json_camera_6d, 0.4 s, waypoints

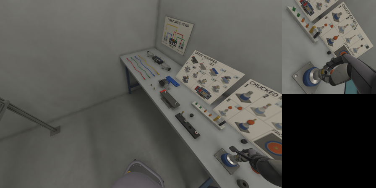R 485 309 460, 0 66 75, 86 -39 34, 14, tips 13 24 105, 20 50 106, 5 52 106, -9 35 49. Base. Camera 655, 0 -66 -75
{"arm": {"position": [0.485, 0.309, 0.460], "rotation": [-0.518, -0.640, 0.568, 0.856, -0.386, 0.344], "gripper": 0.014, "thumb": [0.013, 0.024, 0.105], "index": [0.020, 0.050, 0.106], "middle": [0.005, 0.052, 0.106], "ring": [-0.009, 0.035, 0.049]}, "base": [0.000, 0.000, 0.000]}

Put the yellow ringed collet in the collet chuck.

{"arm": {"position": [0.485, 0.309, 0.460], "rotation": [-0.518, -0.640, 0.568, 0.856, -0.387, 0.344], "gripper": 0.023, "thumb": [0.013, 0.019, 0.105], "index": [0.020, 0.055, 0.106], "middle": [0.005, 0.057, 0.106], "ring": [-0.009, 0.035, 0.049]}, "base": [0.000, 0.000, 0.000]}
